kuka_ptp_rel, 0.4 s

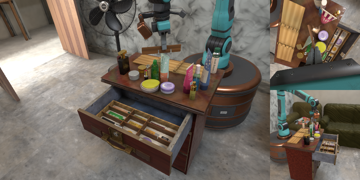R joints -3 4 109 3 71 40, 654 38 829, -7 5 -100, 62 79 -1, 3. Camera 1217 555 1152, -47 -65 -59, -77 63 -8

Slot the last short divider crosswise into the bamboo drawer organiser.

PTP_REL {A1 -4.75, A2 9.38, A3 -9.61, A4 -1.36, A5 0.78, A6 -15.56}
GRIP(0.2)
